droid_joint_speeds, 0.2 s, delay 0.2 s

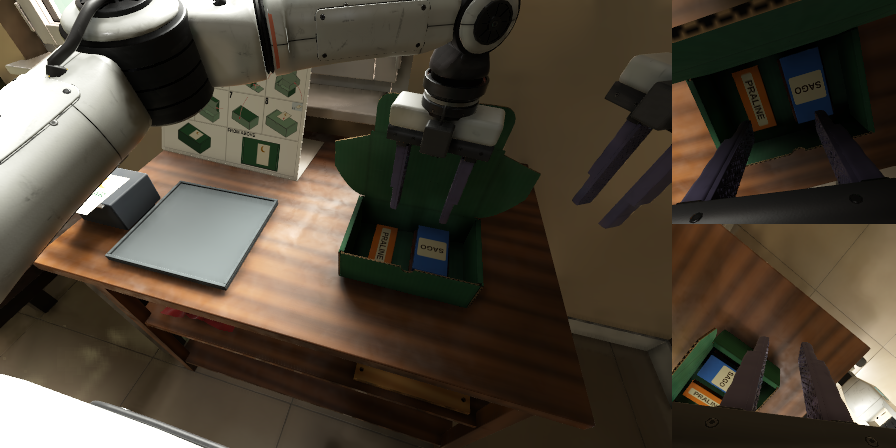R joints 109 38 -96 80 -75 98 -78, 521 -228 207, -1 0 -100, -86 -51 1, 34. L joints 101 5 -94 66 101 -92 53, 519 -5 148, 0 0 -100, -14 -99 0, 69. Torso joints 290. Base. Head 17 47. Camera 146 23 479, 65 20 -73, 29 -96 0

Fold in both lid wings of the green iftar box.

[-0.01, -0.53, -0.04, -0.77, 0.02, 0.08, 0.43, 0.73, 0.08, 0.29, 0.10, 0.25, 0.00, -0.16, -0.70, 0.73, 0.000, 0.000, 0.000, 0.00, 0.00, 0.00]
